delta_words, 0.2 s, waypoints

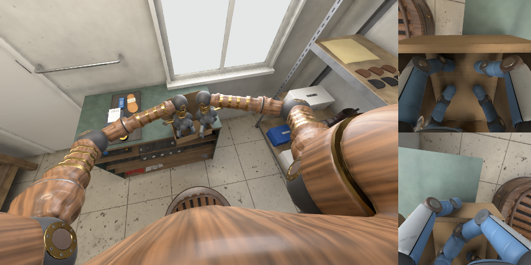R 60 802 527, 13 99 11, -41 15 -90, 99, tips 0 -21 182, -26 0 113, 0 98 179, -6 18 173. L -100 819 483, 0 100 -1, -90 1 43, 56, tips 0 37 178, 38 0 179, 0 -38 179, -37 0 178. Base. Camera 840, 0 87 50, 100 0 0

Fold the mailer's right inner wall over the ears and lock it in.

R down 4 near 3 tipaway 0 close 15t500522489i500500501m499495501r513489493 L left 2 down 15 tipaway 0 open 10t500509503i507501503m499499501r492498503 B500500500
